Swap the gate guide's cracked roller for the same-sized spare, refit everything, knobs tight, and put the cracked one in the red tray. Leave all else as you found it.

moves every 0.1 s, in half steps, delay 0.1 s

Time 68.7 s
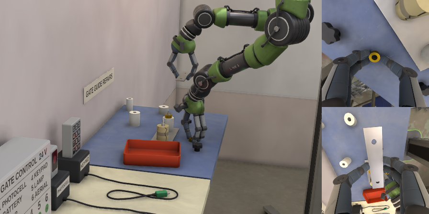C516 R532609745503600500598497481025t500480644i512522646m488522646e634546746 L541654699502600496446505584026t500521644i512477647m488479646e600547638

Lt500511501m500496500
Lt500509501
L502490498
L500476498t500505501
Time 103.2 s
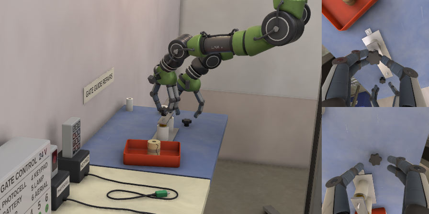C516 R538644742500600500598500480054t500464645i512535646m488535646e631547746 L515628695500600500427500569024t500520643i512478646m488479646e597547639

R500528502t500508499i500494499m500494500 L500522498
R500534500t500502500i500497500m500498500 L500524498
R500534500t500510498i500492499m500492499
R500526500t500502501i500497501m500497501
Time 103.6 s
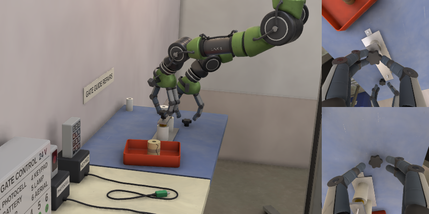C516 R538648742500600500598500480045t500469644i512531646m488531646e629547746 L515631695500600500427500568024t500520643i512478646m488479646e596547640

R502516500t500510501i500490500m500489500 L502504498
R502508500t500509502i500489501m500489501
Rt500503499i500497499m500497499
Rt500513495i500490497m500490497
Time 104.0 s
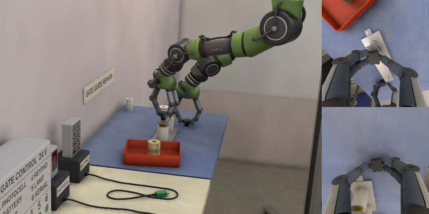C516 R538651742500600500598500480029t500477646i512523647m488523647e626547745 L514631695501600500427500568024t500520644i512478646m488480646e596547640

Rt500525487i500481492m500480492
Rt500524489
Rt500521491i500482494
Rt500520492
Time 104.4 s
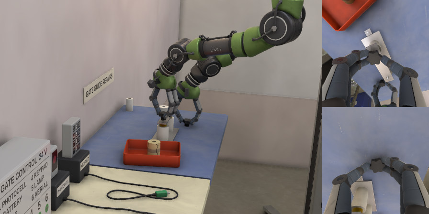C516 R538652742500600500598500480025t500480643i512521646m488523646e626547745 L514631695501600500427500568024t500520644i512478646m488480646e596547640

R502496498 L502504498500518502500
R502488498 L502504498500548500500
R502480498 L502504498500578500500
R496466501 L502504498500604500500
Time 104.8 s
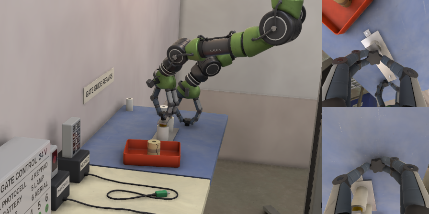C516 R538651742500600500598500480025t500480643i512521646m488523646e626547745 L515631695501600499437501577024t500520644i512478646m488480645e596547640

R489452506500502500500 L502504498502624500500
R466438520500504500500 L502504498504638501500
R438428535500506500500 L500504498504644499500t500474489i500525490m500522492
R416424545500508500500 L504502491504614499500t500488496i500512497m500510497
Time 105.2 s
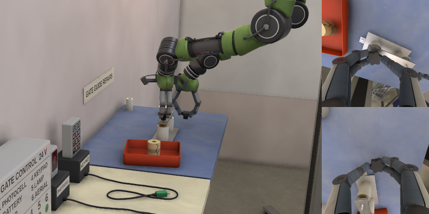C516 R535643744500600500598500479025t500480643i512521646m488523646e629547746 L515632695500600499499501600024t500520644i512478646m488480645e589546643

R409426550500508500500 L508500479502570498500t500501500i500500501m500500501
R423438542 L513500464t500501500i500498500m500498500
R443454532500504500500 L516500448t500501499i500496500m500496500
R470470517 L509498443t500500499i500495500m500495500
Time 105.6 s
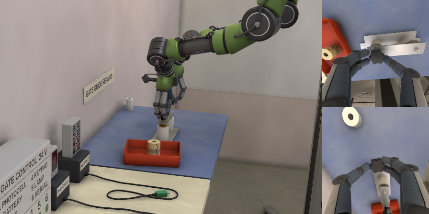C516 R521632751500600499597500475025t500480643i512521646m488523646e621547745 L516632693500600500539500592032t500528645i512478646m488479646e583545645

R487482506502502500500 L497500440i500496500m500496500
Rt500519493m500480493 L475500450t500492498
L454500463t500490498
L441498487t500489498
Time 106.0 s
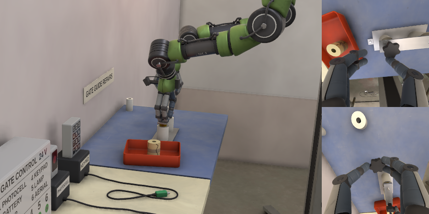C516 R519629753500600500597500474025t500480644i512521646m488522646e618547745 L517632684501600500540499592040t500531645i512474646m488475646e585545642

L435496510t500492499
L453500532
L475500544t500501500
L501498549t500504501m500499500
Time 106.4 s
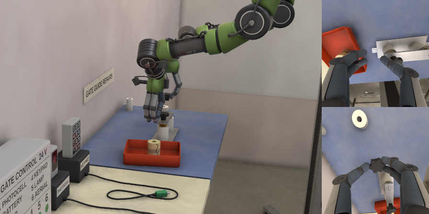C516 R518630753500600500597500474025t500479644i512521646m488522646e617547745 L507632685501600500539500592029t500520643i512473646m488475646e577544644

L520496545t500507502i500499500m500498500
R504498499 L536498533t500509502
L549500520t500510502
L555502502t500509502
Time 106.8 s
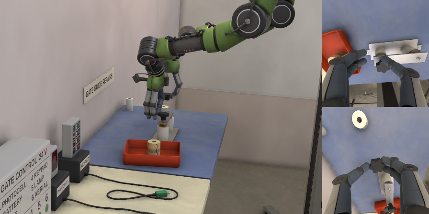C516 R518629753500600500597500474025t500479644i512521646m488522646e618547745 L508631693499600500539500592035t500524644i512473646m488473646e576543647

L558504483
L541502465
L525500454t500498500
L503500450t500496499
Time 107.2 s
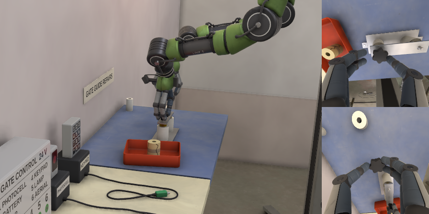C516 R519629753500600500597500474025t500479644i512521646m488522646e618547745 L516632691500600500539500592044t500534646i512472646m488473646e583545644

L485500450t500493499
L467500461t500491499
L450500476500500502500t500489498
L439498499t500489498
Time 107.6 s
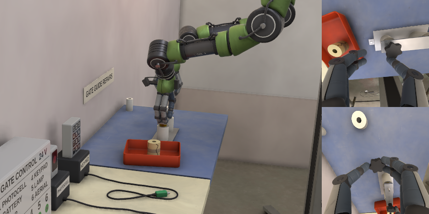C516 R519629753500600500597500474025t500479644i512521646m488522646e617547745 L516632683502600500540499592044t500533646i512472646m488473646e585545642

L437498523t500493498
L458500539t500500501
L482500550t500503501
L509498549t500505502
